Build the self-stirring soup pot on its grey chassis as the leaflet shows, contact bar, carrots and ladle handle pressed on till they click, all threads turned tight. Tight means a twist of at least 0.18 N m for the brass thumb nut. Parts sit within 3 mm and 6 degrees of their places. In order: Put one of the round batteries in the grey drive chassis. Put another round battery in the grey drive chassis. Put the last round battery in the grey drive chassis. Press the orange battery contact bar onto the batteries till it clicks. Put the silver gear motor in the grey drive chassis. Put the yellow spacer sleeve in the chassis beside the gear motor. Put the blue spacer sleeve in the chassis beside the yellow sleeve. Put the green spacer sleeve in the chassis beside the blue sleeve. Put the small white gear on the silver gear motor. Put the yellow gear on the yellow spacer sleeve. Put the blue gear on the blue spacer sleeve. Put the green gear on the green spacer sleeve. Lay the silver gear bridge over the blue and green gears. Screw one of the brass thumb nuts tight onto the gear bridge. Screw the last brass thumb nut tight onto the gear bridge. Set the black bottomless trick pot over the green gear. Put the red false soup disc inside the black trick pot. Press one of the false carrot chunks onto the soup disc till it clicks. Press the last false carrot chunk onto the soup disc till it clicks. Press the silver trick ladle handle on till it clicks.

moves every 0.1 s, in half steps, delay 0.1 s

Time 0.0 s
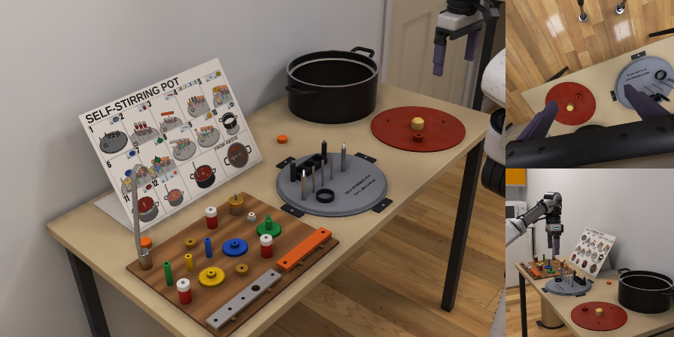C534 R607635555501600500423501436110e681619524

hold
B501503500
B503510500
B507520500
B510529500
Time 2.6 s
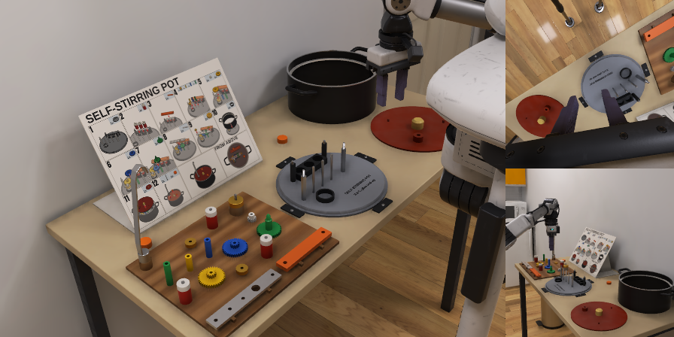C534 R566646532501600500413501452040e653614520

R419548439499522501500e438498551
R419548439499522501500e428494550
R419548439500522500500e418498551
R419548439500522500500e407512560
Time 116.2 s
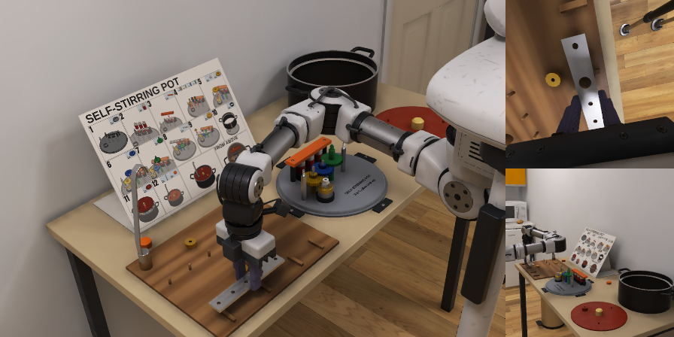C534 R489696451499600499574500432029e533646528

R545456593
R547458595
R547458595
R547460595e599486545
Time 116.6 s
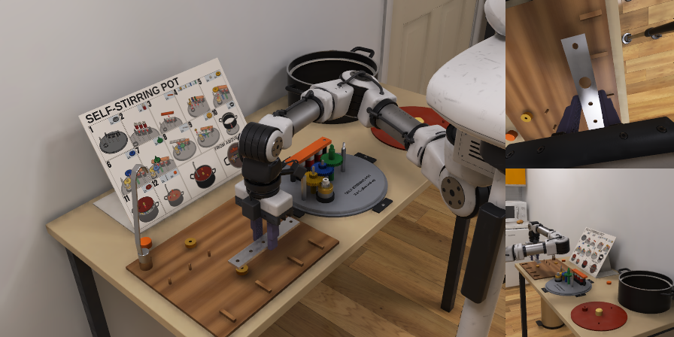C534 R498687470499600499574500432029e550642541

R548464596e608464537
R548466599e613464531
R548472599e613480525
R550478600e613476514
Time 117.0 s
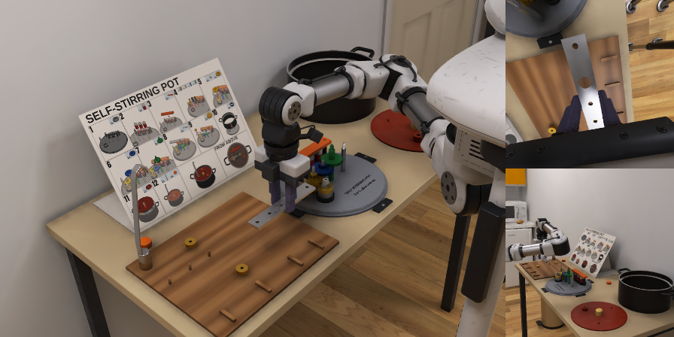C534 R508679490499600499574500432029e572637549

R551486602e613482508
R551488602e609494504
R550494600e605484494
R550494603e598488490
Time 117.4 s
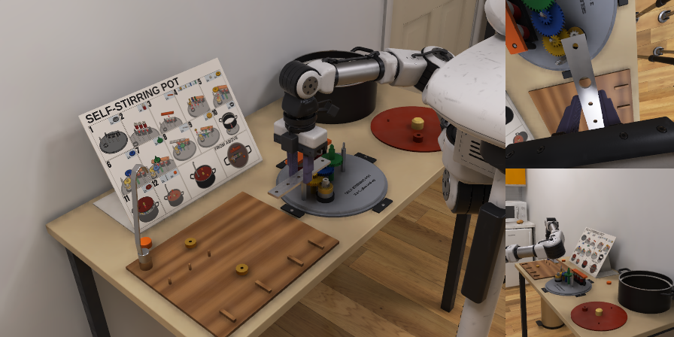C534 R518677511500600499574500433029e595635551

R551494602e588502489
R550494600e581498484
R544496592e569478479
R538496578503500500500e555482482
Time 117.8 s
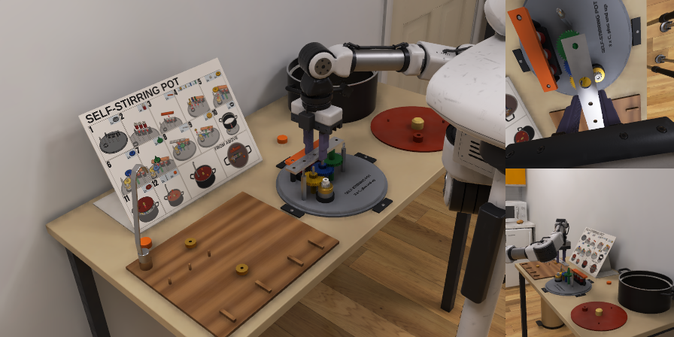C534 R528676531500600499574499432029e614634549

R526504551
R514512528
R506510511
hold
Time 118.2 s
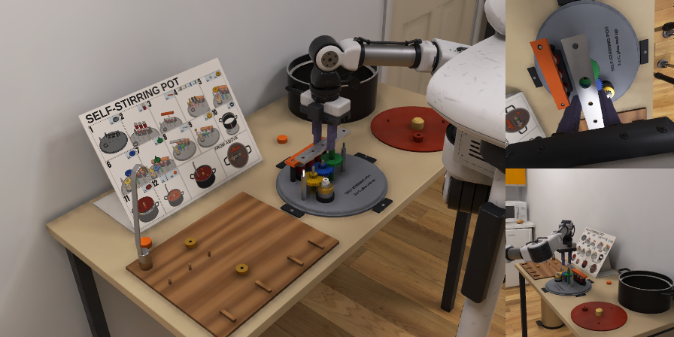C534 R533677541500600500574500433029e622633546

hold
R499506499
R500512500499500499500
R500518500
R500520500
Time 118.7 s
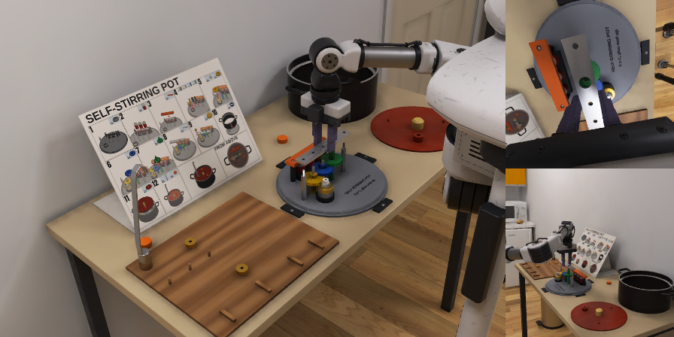C534 R533678541500600500574500433029e622634546

R500524497
R501526499
R501526501
R500526500e504512501
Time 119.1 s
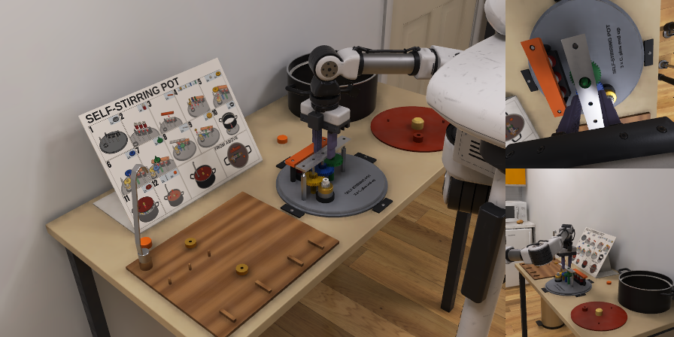C534 R533682541500600499574499433029e623637547

R500524500e503506500
R500518500
R500510500
hold
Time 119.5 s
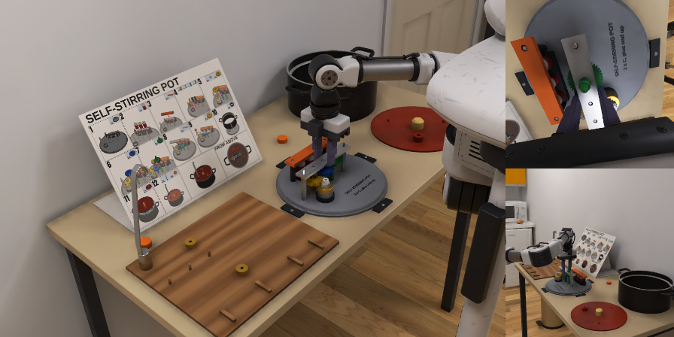C534 R533688541500600499574499433029e623638547

hold
R500502500500500500510
R500502500500500500509
hold
hold
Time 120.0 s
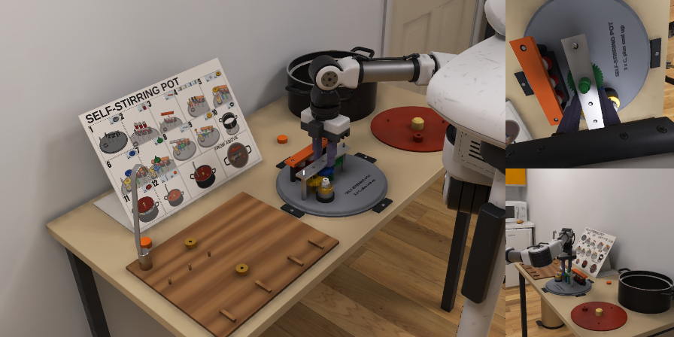C534 R533688541500600500574500433029e623639547

hold
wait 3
R496488496
R491476486500498500500
R476468465500494500500
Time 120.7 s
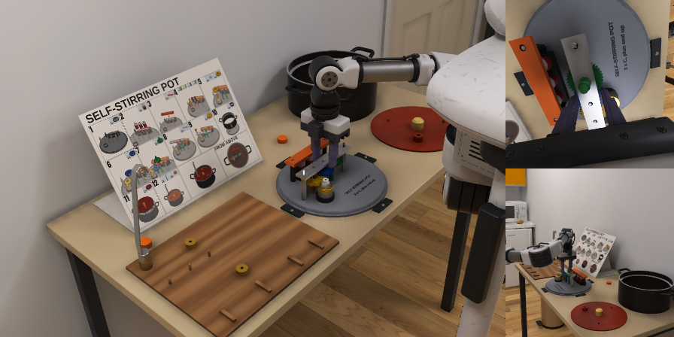C534 R533688541500600499574499432038e623638547

R459466439500492500500e453474510
R448468419500490500500e434466510
R440472410500488500500e422468510
R439482405500488500500e411474507
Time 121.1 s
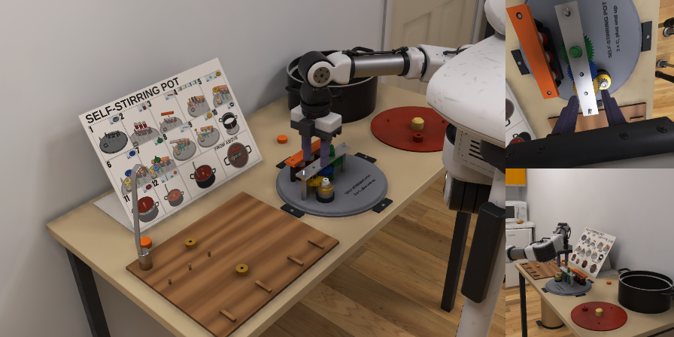C534 R525681530500600500577500436038e614633549

R438492404499488501500e405482504
R438502404499488501500e401486500
R436512405499486501500e395490495
R438524407500486500500e394494490
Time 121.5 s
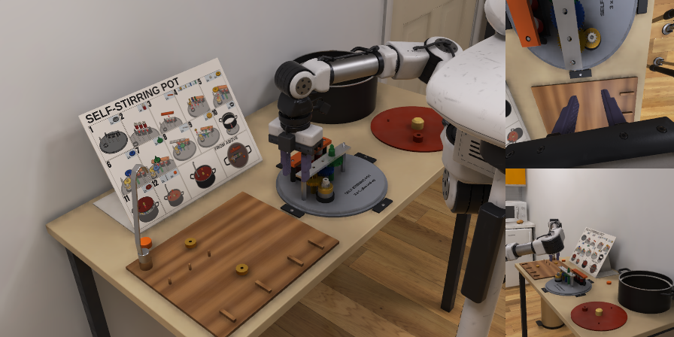C534 R513679510500600500582500443038e594629550

R439532408500488500500e394500485
R440538410500488500500e395506480
R440542410499488501500e397508473
R442542411499488501500
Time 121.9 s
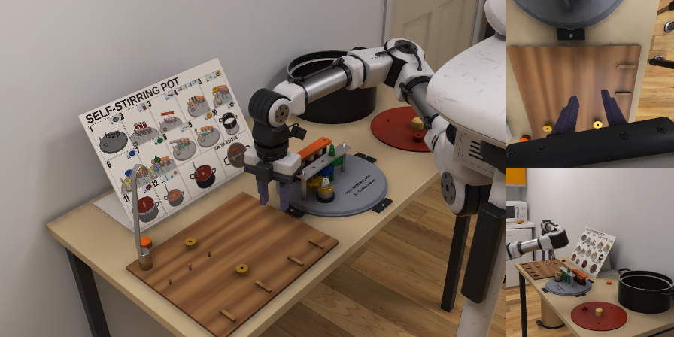C534 R500685491501600500587500451038e572628547

R443542412499488501500
R446540415500488500500
R452536427500490500500e418516458
R466530449500494503500e446510469
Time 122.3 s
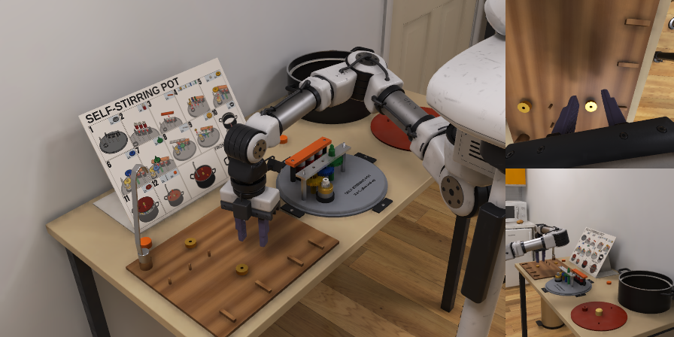C534 R489693473501600500591499459038e551632539

R483526475500496503500e473510484
R494516492
R499506499
hold
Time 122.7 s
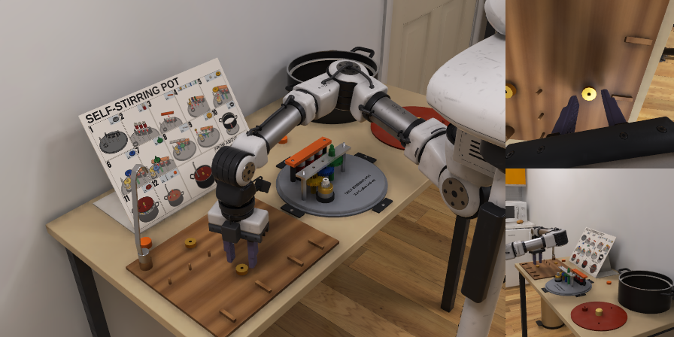C534 R484699466500600500593500462038e543634535

hold
R500512500
R497524500500502500500
R497532500
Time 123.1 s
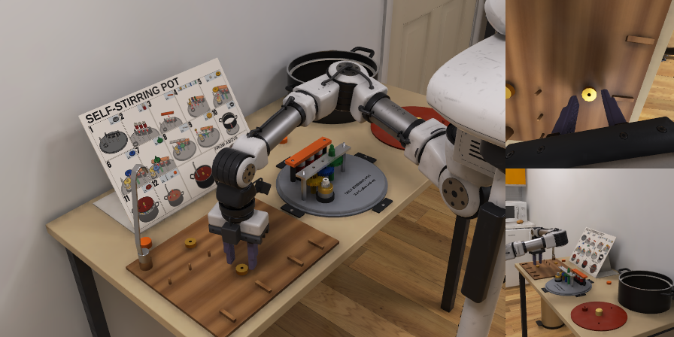C534 R484700466500600500592500462038e543634535

R499528501
R501518499
hold
hold
